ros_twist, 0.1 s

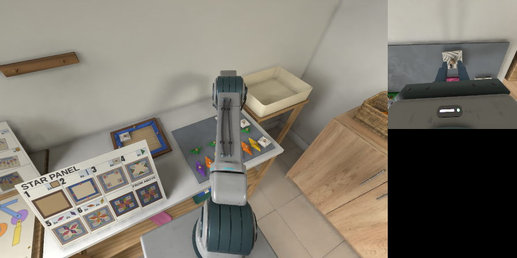R 629 -366 54, 0 -1 -100, 8 -100 1, 24. Base. Camera -5 116 798, 60 -28 -75, -43 -90 0

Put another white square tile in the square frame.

twist: {linear: {x: -0.005, y: -0.009, z: -0.060}, angular: {x: 0.00, y: 0.00, z: 0.00}}
gripper: {position: 0.024}
cmd_vel: {linear: {x: 0.000, y: 0.000}, angular: {z: 0.00}}
